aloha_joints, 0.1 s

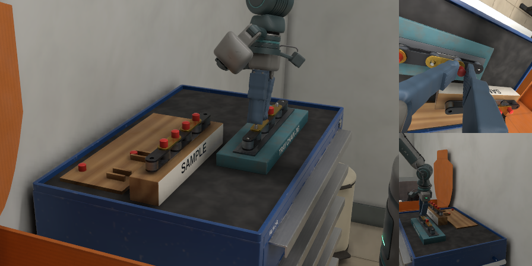R joints 15 19 122 23 45 -28, 456 -43 87, 1 28 -96, 6 96 28, 14. Torso joints 253. Base. Camera 177 1174 558, 29 -88 -38, -95 -32 1
[0.262, 0.327, 2.129, 0.399, 0.791, -0.495, 0.16, 0.253, 0.000, 0.000, 0.000]

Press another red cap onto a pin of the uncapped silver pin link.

[0.260, 0.332, 2.131, 0.403, 0.783, -0.499, 0.00, 0.253, 0.000, 0.000, 0.000]
